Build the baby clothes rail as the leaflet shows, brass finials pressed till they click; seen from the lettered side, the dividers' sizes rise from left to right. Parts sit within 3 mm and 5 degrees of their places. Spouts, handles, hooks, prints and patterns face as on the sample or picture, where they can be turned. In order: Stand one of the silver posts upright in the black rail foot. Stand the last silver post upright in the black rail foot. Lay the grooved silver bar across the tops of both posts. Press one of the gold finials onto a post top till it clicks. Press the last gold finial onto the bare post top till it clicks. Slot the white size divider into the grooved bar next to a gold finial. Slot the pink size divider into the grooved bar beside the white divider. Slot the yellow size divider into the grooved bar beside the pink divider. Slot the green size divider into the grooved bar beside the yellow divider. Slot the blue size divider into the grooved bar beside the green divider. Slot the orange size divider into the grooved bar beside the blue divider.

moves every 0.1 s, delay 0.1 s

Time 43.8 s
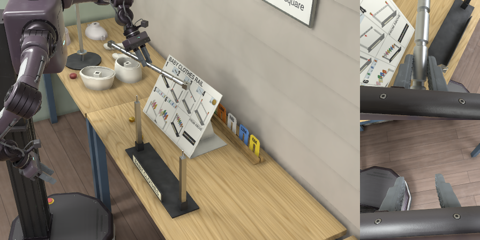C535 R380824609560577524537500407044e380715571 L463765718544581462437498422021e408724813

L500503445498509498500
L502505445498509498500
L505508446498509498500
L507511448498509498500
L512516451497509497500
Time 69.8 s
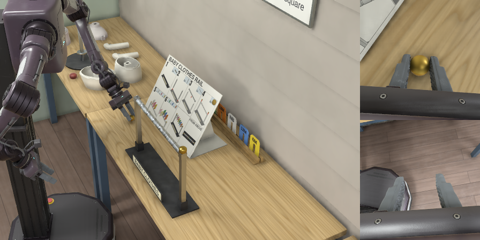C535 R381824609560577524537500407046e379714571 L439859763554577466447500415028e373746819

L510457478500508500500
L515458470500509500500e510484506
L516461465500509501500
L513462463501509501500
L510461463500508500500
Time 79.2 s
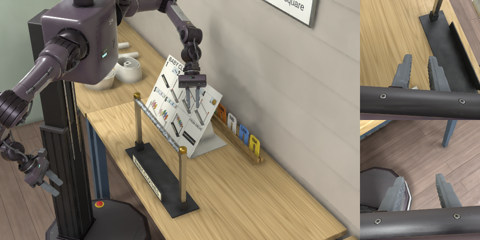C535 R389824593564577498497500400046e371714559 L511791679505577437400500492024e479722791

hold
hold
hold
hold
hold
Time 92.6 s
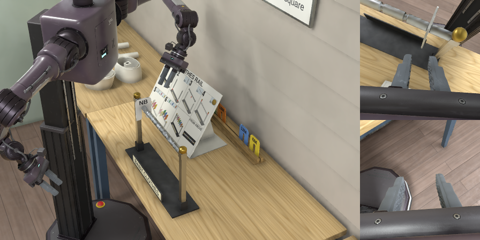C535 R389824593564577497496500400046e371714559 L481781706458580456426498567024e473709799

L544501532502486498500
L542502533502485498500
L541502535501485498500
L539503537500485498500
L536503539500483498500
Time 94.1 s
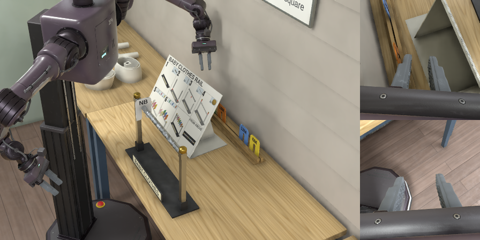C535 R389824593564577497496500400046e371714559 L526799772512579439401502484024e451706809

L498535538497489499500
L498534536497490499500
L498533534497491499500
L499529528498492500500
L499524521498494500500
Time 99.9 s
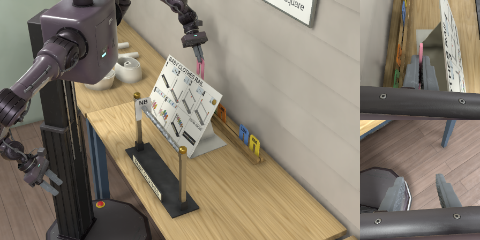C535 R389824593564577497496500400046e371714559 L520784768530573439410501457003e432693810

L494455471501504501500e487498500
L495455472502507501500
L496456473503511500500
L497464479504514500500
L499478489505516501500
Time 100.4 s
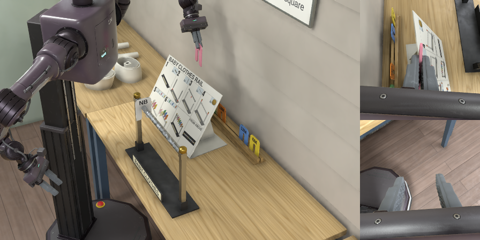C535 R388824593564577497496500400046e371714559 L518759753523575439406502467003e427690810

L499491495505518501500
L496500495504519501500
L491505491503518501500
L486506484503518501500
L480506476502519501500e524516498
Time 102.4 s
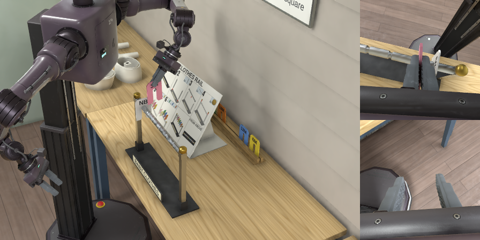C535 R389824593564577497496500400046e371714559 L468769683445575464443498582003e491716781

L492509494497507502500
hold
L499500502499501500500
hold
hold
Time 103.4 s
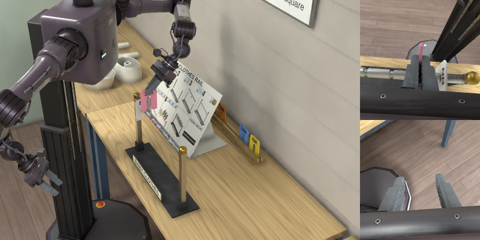C535 R389824593564577497496500400046e371714559 L464773678438572468454500589003e495718774

hold
hold
L500508500
L499516500
L499521501
L499524501
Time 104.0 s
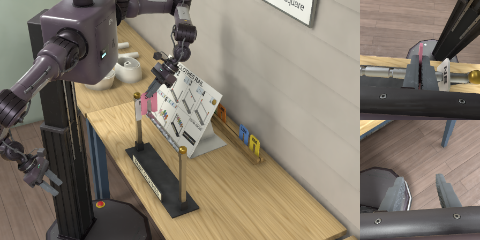C535 R389824593564577497496500400046e371714559 L464778678438572468454500589003e495720773

L499527501
L499529502
L499523501
L499514501500500499521
L499507502
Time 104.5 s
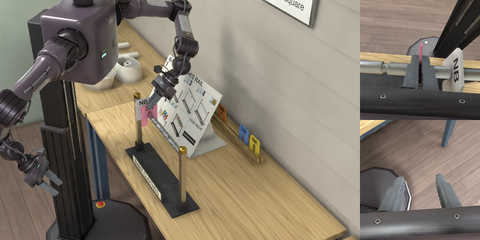C535 R389824593564577497496500400046e371714559 L464791677438572468454500589003e494725772

hold
hold
L500499501
hold
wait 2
L499485501
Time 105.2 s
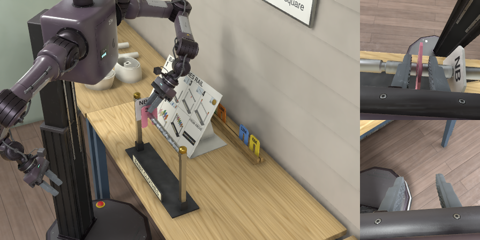C535 R389824593564577497496500400046e371714559 L464792677439572468454500589024e494726772

L500471499
L502466490
L504469479
L507481476
L508493480
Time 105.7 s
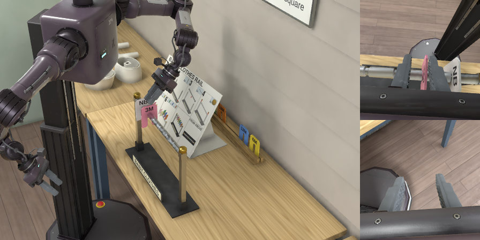C535 R388824593564576497496500400046e371714559 L465779673439572468454500589024e497722768

L505499489
L501500498
hold
hold
hold
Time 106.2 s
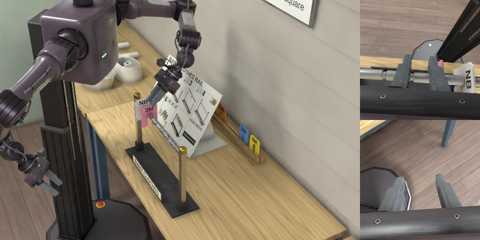C535 R389824593564577497496500400046e371714559 L468778667439572468454500589024e500721763

hold
hold
hold
L499500502
hold
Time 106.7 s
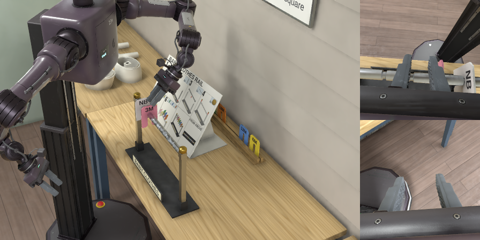C535 R389824593564577497496500400046e371714559 L468778667439572468454500589024e500721763

hold
hold
B503497500
B511489499
B521479498
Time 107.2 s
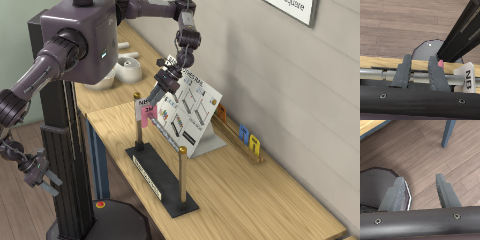C535 R389824592564576497496500400046e372714558 L468778666439572468454500589024e500722762

B525475497
B521478497
B511489498
hold
hold
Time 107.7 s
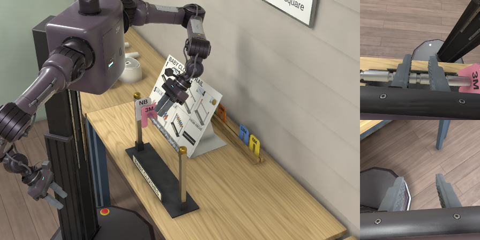C535 R396825577564577497495501400046e377714546 L476778650438572469455499589024e507722748

hold
hold
hold
hold
hold
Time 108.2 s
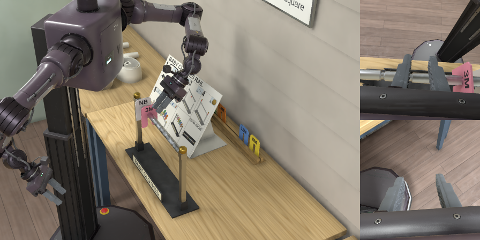C535 R394824581564577497495500400046e377714547 L474778654438572469455500589024e507722749

hold
hold
R499499502 L515505506501495498500
L533511507503489497500
L545514509504485497500
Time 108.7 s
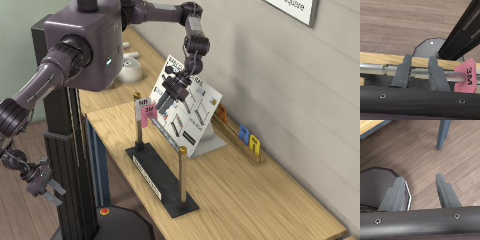C535 R394824580564576497495500400046e377714546 L479779655441574466450500587024e506721750

L551516510505483496500
L553517512504482496500
L551517513503482496500
L551519514503481496500
L551520515503481497500
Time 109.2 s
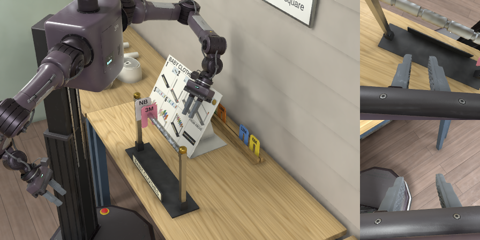C535 R394824580564577497495500400046e377714546 L507789660459580456425498566024e504721757

L550521515502482497500
L549522515501482497500
L549523516500481497500
L548523517500481498500
L547524518500481498500
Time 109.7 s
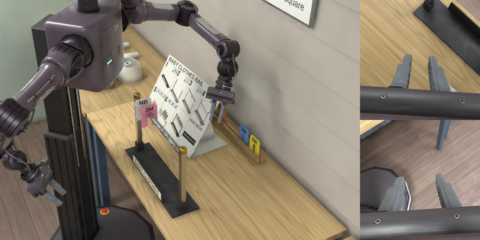C535 R395824580564577497495500400046e377714546 L535801669480582447406500535024e501723760

L545524519499481498500
L543523520498481498500
L540522521497482498500
L537522523497481498500
L534522525496481499500
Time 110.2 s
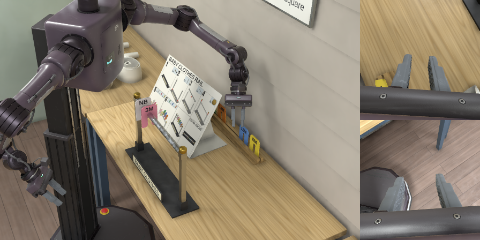C535 R395824580564577497495500400046e377714546 L559814680502581441400502501024e500729760

L531521527495482499500
L528522527495482499500
L526523525494482499500
L522524522494483499500
L515523517495486499500
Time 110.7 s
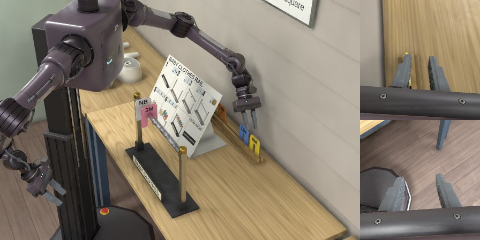C535 R394824580564577497495500400046e377714546 L575827694523575438406502467024e496736760

L508518510496490499500
L503510504498494499500
hold
L499499500500500500500
hold
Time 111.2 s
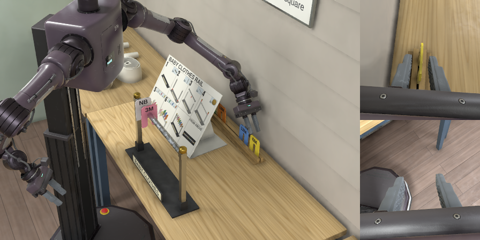C535 R394824580564577497495500400046e377714546 L578834698532572438411500455024e494742758

hold
hold
hold
L499498499
hold
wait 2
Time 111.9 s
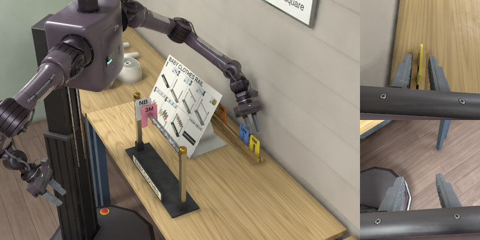C535 R394824580564577497495500400046e377714546 L579834697531572438411500455024e494742758

L502510493
L503521487
L502523489
L500518497
L499509501
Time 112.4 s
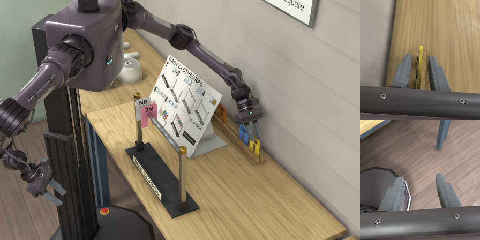C535 R395824580564577497495500400046e377714546 L580842693531572438411500455024e496746749

hold
hold
L499499500500500500497
L499499500
hold
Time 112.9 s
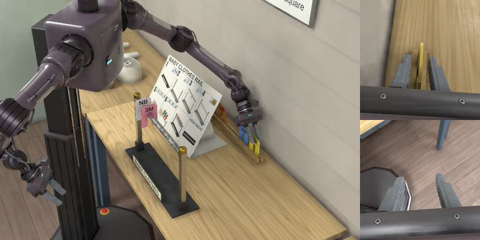C535 R394824580564577497495500400046e377714546 L580843694531572438411500455024e497747747

hold
L499499501500500500497
hold
L499499500499500500497
hold
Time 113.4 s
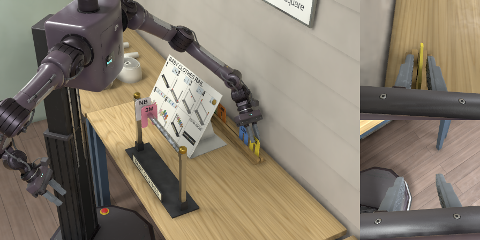C535 R394824580564577497495500400046e377714546 L580843694531572438411500455015e497747747

L499500500500500500497
L499499501
L499499501500500500497
hold
L499499500500500500497
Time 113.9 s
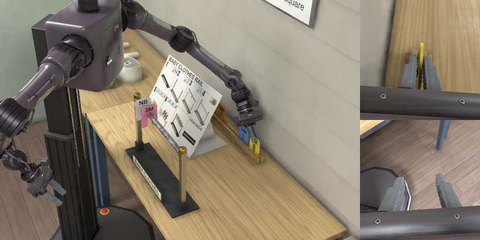C535 R394824580564577497495500400046e377714546 L580843694531572438411500455009e497747746

hold
hold
hold
L498484501500500500497
L497468500500502500500
L489459497503508500500
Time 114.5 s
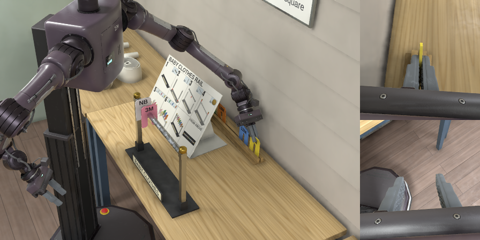C535 R395824580564577497495500400046e377714546 L580841693531572438411500455003e496746749

L480456492505514500507
L473455488506517500500
L468457486506518501500
L466458485505519501500
L465458485504519501500
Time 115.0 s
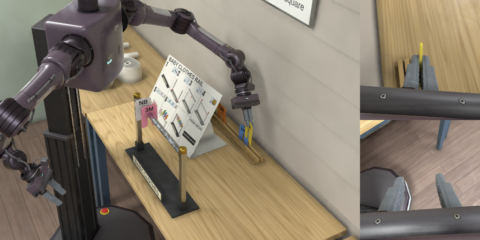C535 R394824580564577497495500400046e377714546 L571820689519577439403503474003e496732763

L464459484504518501500
L461461484504518501500
L458464485503519502500
L456466486502519502500
L455468486501519502500
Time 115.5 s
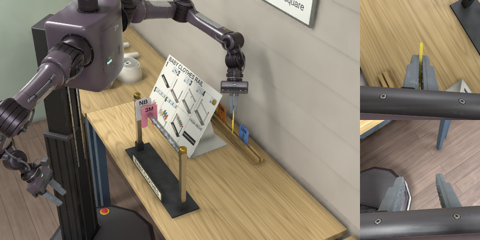C535 R394824580564577497495500400046e377714546 L549797680495582443401502512003e497722767

L453470487500519502500
L451472488500519502500
L449475488500519503500
L448477488499519503500
L447479489498519503500
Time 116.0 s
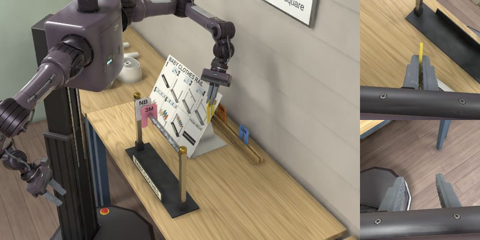C535 R394824580564577497495500400046e377714546 L523781672473582450411499545003e498717767

L447480491497519503500e504490496
L446481492497518503500e506487495
L445483493497517504500
L445487494496517504500
L445492497495517504500
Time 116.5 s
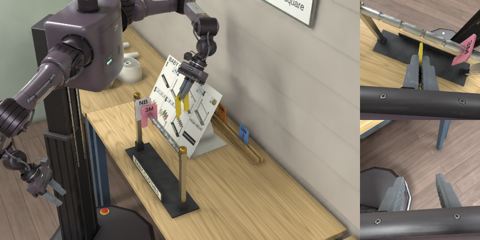C535 R394824580564577497495500400046e377714546 L494771667453578459432497573003e500713765

L447498499495516504500
L461507500496512503500
L477513501497508503500
L490509501499505502500
hold
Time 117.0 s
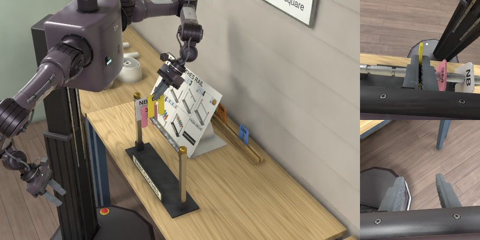C535 R394824580564577497495500400046e377714546 L471772665439572467452500588003e502717762

L500500502
hold
hold
hold
L500500502
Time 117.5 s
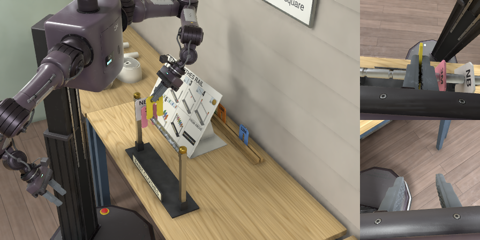C535 R394824580564576497495500400046e377714546 L471773665438572468454500589003e502717761

hold
L500500502
hold
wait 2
L499507500
L499516499
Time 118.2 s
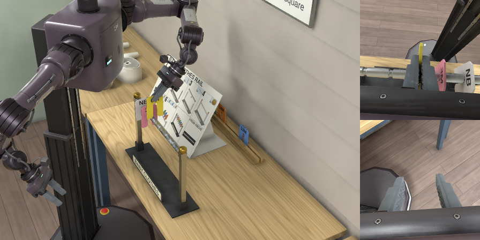C535 R394824580564577497495500400046e377714546 L471773665438572468454500589003e502717761

L499521500
L499524501
L499527502499500499500
L499529502
L499523502
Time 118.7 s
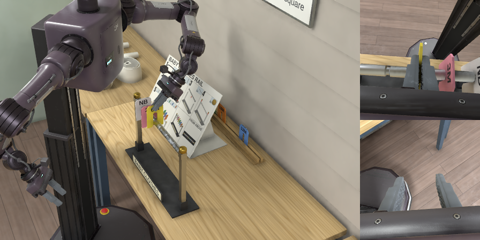C535 R394824580564577497495500400046e377714546 L471785665438572468454500589003e502722760

L499515501500500500521
L500507501
hold
hold
hold
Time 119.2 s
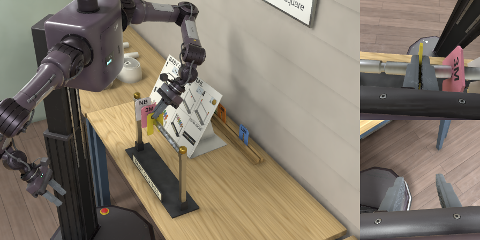C535 R394824580564577497495500400046e377714546 L471792665438572468454500589003e502725759

hold
hold
hold
L500483501500499500500
L503468503500498499500
L517468512502493498500
